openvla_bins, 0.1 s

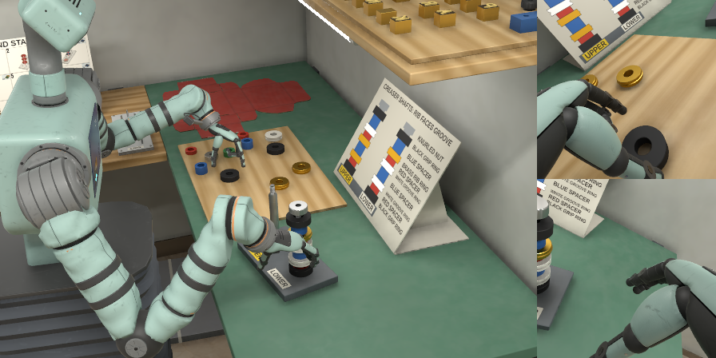R 35 160 1344, 1 65 76, 99 -12 10, 81, tips 13 -10 103, 18 89 104, 3 90 105. L -112 -44 1955, 1 99 13, -99 0 13, 49, tips 13 2 105, 12 -81 106, 5 -37 62. Base. Camera 1765, -6 -87 -49

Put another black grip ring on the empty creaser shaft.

128 128 128 128 128 128 255 128 128 128 128 128 128 128 128 128 128 132 130 128 128 128 137 128 128 128 128 128 128 128 128 128 128 128 128
